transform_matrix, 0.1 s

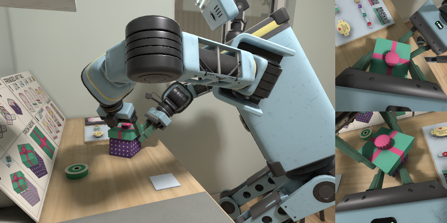R 450 164 50, 56 51 -65, 67 -74 -1, 41. L 486 198 87, -4 -60 -80, -100 6 0, 91. Base. Camera 142 900 337, 26 -94 -23, -96 -27 1
right matrix: 0.491 0.667 0.560 0.450 0.430 -0.745 0.510 0.164 0.758 -0.009 -0.652 0.050; gripper: 0.041
left matrix: -0.053 -0.998 -0.035 0.486 -0.800 0.064 -0.596 0.198 0.597 -0.004 -0.802 0.087; gripper: 0.091
base: 0.000 0.000 0.000

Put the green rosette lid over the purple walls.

right matrix: 0.485 0.661 0.572 0.451 0.425 -0.750 0.507 0.163 0.764 -0.003 -0.645 0.050; gripper: 0.045
left matrix: -0.054 -0.998 -0.034 0.488 -0.806 0.064 -0.588 0.201 0.589 -0.004 -0.808 0.086; gripper: 0.089
